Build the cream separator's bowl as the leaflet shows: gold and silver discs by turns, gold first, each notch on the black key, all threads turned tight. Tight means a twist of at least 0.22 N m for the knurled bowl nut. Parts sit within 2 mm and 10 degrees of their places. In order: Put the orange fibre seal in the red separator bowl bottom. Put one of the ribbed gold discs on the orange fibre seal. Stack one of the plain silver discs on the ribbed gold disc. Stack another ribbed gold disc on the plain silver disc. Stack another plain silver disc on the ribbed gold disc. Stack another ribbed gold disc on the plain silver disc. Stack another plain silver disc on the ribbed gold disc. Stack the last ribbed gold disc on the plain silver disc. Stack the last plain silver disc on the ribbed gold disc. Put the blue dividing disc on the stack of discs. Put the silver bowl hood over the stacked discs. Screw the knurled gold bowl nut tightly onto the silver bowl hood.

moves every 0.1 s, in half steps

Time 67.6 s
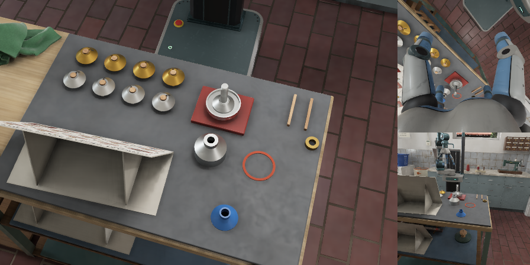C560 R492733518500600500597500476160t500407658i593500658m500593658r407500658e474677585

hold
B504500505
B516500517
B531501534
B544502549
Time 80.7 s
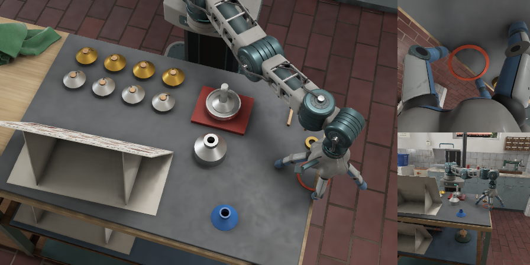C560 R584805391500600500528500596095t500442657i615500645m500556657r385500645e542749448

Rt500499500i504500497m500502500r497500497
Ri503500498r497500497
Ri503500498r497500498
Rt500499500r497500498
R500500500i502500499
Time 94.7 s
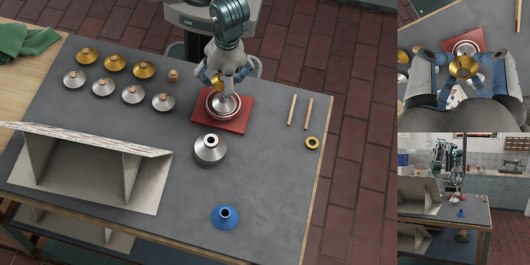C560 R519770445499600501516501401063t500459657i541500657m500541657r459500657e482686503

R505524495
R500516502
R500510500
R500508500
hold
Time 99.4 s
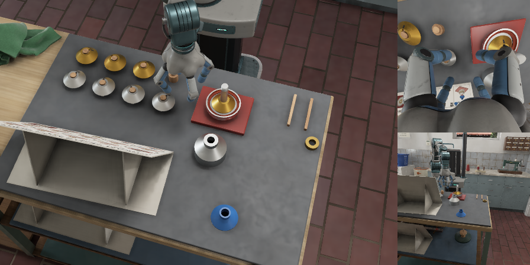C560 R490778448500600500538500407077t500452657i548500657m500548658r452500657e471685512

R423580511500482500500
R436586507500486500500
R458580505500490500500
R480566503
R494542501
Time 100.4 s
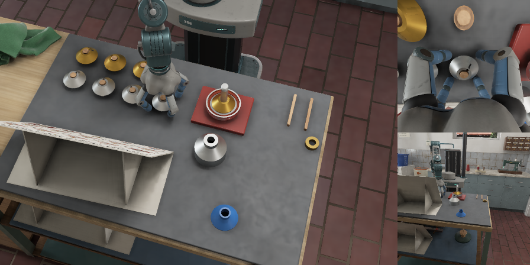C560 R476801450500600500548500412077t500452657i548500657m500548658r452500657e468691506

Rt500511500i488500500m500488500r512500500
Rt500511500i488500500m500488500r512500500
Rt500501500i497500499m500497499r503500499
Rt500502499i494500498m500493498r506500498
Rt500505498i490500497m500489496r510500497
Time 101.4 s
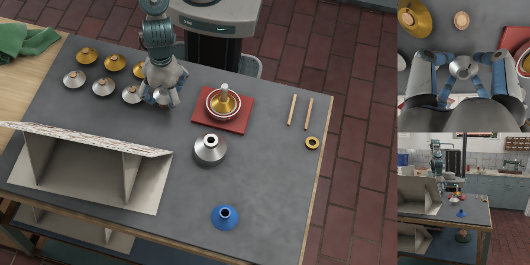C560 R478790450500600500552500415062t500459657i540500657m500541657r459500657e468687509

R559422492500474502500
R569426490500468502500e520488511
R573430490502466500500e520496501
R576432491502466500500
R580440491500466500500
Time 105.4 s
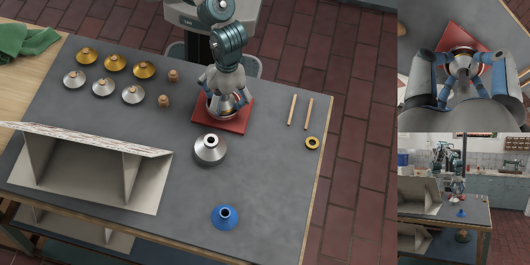C560 R519790444500600500590500456064t500458657i542500657m500542658r458500657e486691498

Rt500494500i506500500m500506500r494500500
hold
hold
hold
R498486500
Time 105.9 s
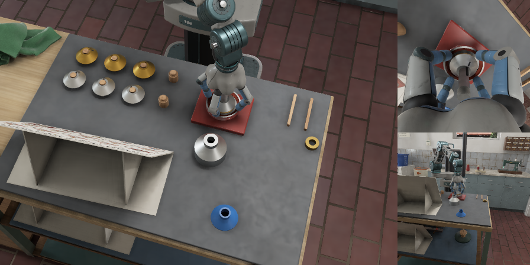C560 R519790444500600500590500456075t500453657i548500657m500547657r452500657e486691498

R498458500i500500501
R500426500
R502402500
R489406518502504500500
R468432550502512500500
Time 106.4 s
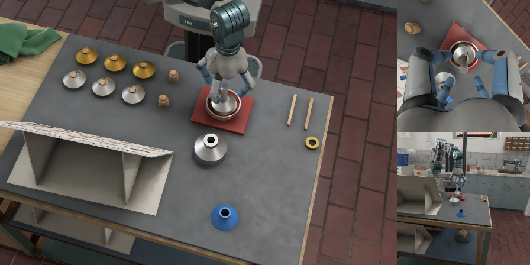C560 R519774444500600499590499456076t500453657i548500658m500548657r452500657e482685504

R448462578500520502500
R438484592500524502500
R431504585502526500500
R419522571502526500500e465490579
R407538552502526500500
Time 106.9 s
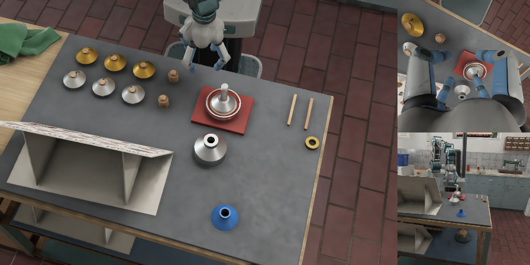C560 R502769465500600499578499437076t500453657i548500658m500548657r452500657e471679526

R403548539502526500500
R401552529502526502500
R401552525500526502500
R401552527500526500500
R401552527500526500500
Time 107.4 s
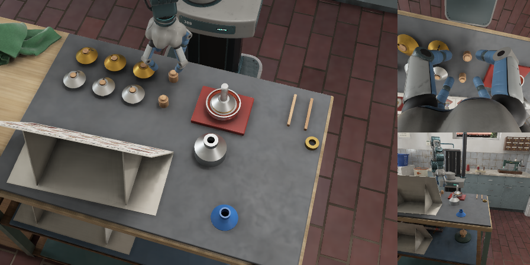C560 R477782474500600500561500421076t500453657i548500658m500548657r452500657e466678534

R409558526500524502500
R420566522500520502500
R444568516500514500500e490522477
R473560507e495522472
R496542503
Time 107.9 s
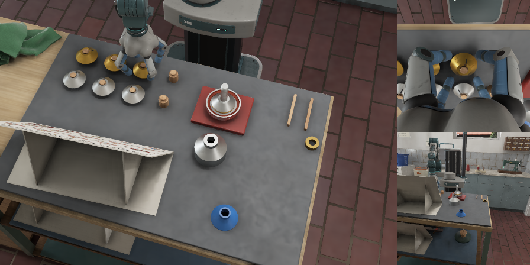C560 R459799480501600501548500412076t500453657i548500658m500548657r452500657e462682530

R502520498498500502500
hold
hold
hold
Rt500505501i493500500m500494500r505500501
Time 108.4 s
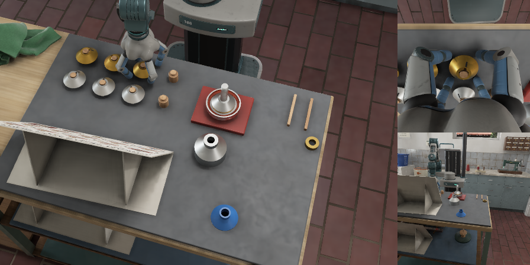C560 R459801479500600500548500412076t500453657i548500658m500548657r452500657e463683528

Rt500511501i487500500m500488500r511500501
Rt500512500m500488500r512500500
Rt500502499i496500499m500497499r503500499
Rt500503498i493500497m500493497r506500497
Rt500506497i489500496m500489496r511500496
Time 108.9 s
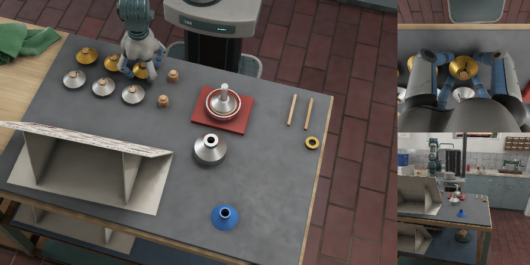C560 R459801479500600500548500412064t500459657i540500658m500541658r458500658e463683528

R502496500
R502470500r510500498
R506444497
R530432483500496500500
R559436466500492500500
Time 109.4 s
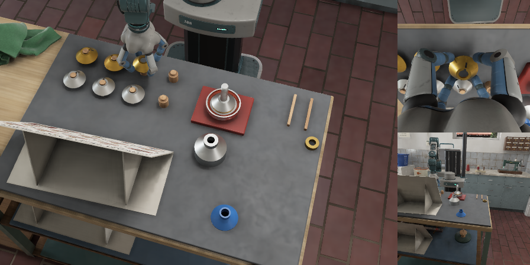C560 R460793479500600500548500412062t500459657i540500657m500541657r459500657e464680534

R581442452502488500500
R589448448502488500500
R589450448500488500500
R591450448500488500500
R591450448500488500500
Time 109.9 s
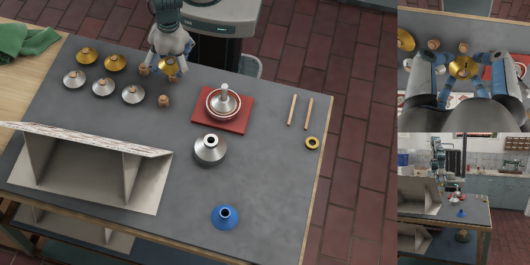C560 R481779466499600500557500418062t500460657i540500657m500541657r459500657e468679527

R591452448500488498500
R590454446500488498500e530514448
R592458446500488500500
R594476446500488500500
R594494446500488498500
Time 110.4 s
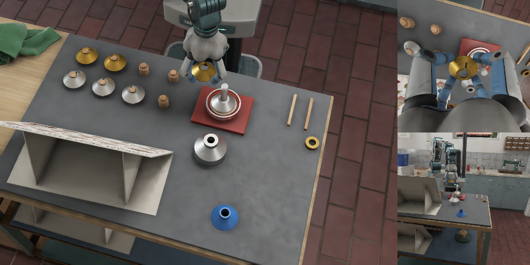C560 R505766452499600500565500424062t500460657i540500657m500541657r459500657e476682512

R574518457500492498500
R548536472500494500500
R522536486
R507526495
R500516500498500498500
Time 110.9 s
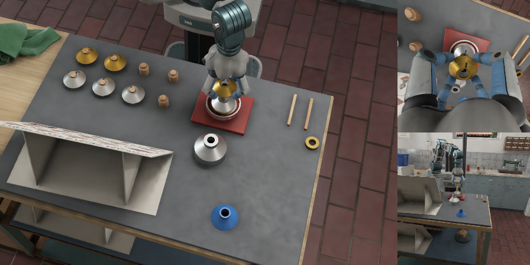C560 R519773444499600501570501428062t500460657i540500657m500541657r459500657e483686502

R498510502
R498506500
R500504500
hold
hold
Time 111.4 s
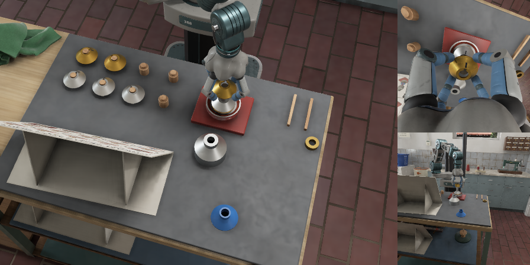C560 R519775444500600500570500428062t500460657i540500657m500541657r459500657e483687502

hold
R500502502500502500500
R502504502500504500500
R502508502
R500514502
R500520500
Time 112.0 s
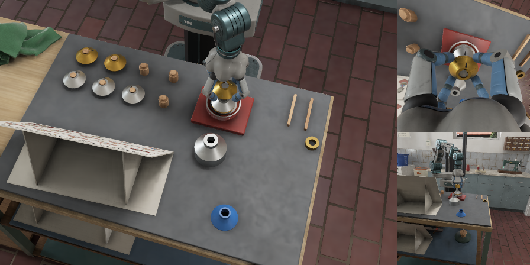C560 R520776444500600500569500427062t500460657i540500657m500541657r459500657e483687501

R500522500
R500526500
R500532500
R500544500e509518490
R500550500e509522492
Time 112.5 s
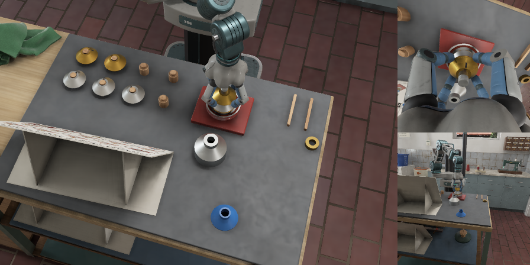C560 R520785444500600500569500427062t500459657i540500657m500541657r459500657e485689499

R498538500
R500520500
R500508500
hold
hold
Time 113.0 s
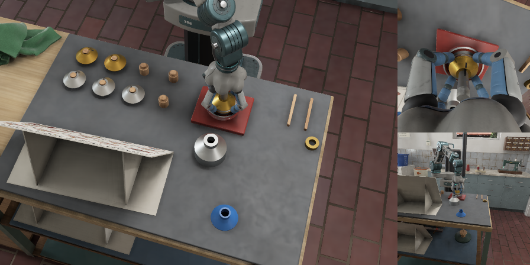C560 R520790444500600500569500427062t500460657i540500657m500541657r459500657e486692498

hold
Rt500503500i495500499m500495499r505500499
Rt500499500i499500500m500499500r499500500
Rt500498500i502500500m500502500r498500500
Rt500496500i504500500m500504500r496500500
Rt500494500i508500500m500506500r495500500
hold
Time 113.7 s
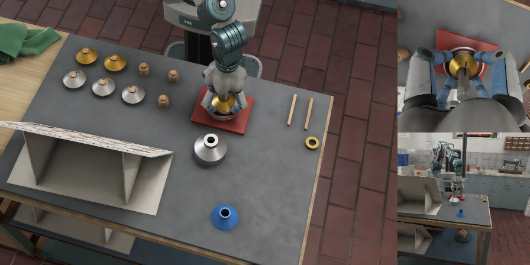C560 R519790444500600500569500427072t500454657i544500657m500545657r454500657e486692498

Rm500504500r496500500
hold
R500486500i501500500r499500500
R500460500
R500430500
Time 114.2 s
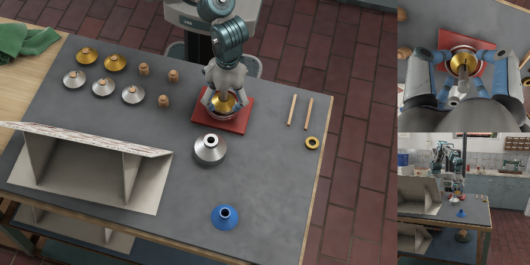C560 R519785444500600500569500427077t500452657i548500658m500548657r452500657e485690499

R500408500i499500500
R484408503500502500500
R453428508500504500500
R421458513500508502500
R403488516502510502500
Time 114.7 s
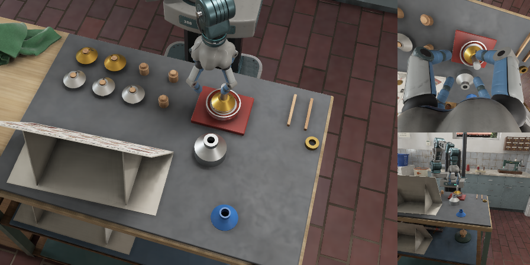C560 R508767446500600499566500424077t500452657i548500658m500548657r452500657e478684508

R397512517502510500500
R397532517500510500500
R399544517500512500500e470506529
R403548516500512500500
R404548518500512502500
